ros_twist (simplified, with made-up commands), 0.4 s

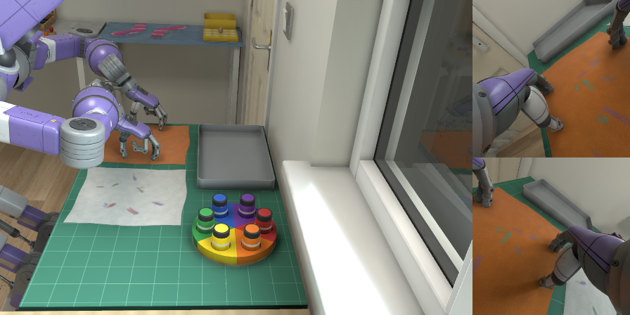R 469 10 15, 1 0 -100, 100 -4 1, 68, tips 15 5 124, 24 88 125, 6 89 125, -10 40 66. L 475 205 15, 1 0 -100, -100 3 -1, 68, tips 14 -5 124, 23 -89 126, 6 -88 125, -10 -40 66. Base. Camera 652 -1220 722, 8 86 -50, 100 -6 5

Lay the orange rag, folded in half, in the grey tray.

right_twist: {linear: {x: -0.001, y: 0.000, z: 0.000}, angular: {x: 0.00, y: 0.00, z: 0.00}}
right_gripper: {position: 0.051}
right_thumb: {thumb_x: -0.001, thumb_y: 0.015, thumb_z: 0.000}
right_index: {index_x: 0.000, index_y: -0.013, index_z: 0.000}
right_middle: {middle_x: 0.000, middle_y: -0.013, middle_z: 0.000}
right_ring: {ring_x: 0.000, ring_y: 0.000, ring_z: 0.000}
left_twist: {linear: {x: 0.001, y: 0.000, z: 0.000}, angular: {x: 0.00, y: 0.00, z: 0.00}}
left_gripper: {position: 0.060}
left_thumb: {thumb_x: 0.002, thumb_y: -0.015, thumb_z: 0.000}
left_index: {index_x: 0.001, index_y: 0.011, index_z: 0.000}
left_middle: {middle_x: 0.000, middle_y: 0.014, middle_z: -0.001}
left_ring: {ring_x: 0.000, ring_y: 0.000, ring_z: 0.000}
cmd_vel: {linear: {x: 0.000, y: 0.000}, angular: {z: 0.000}}
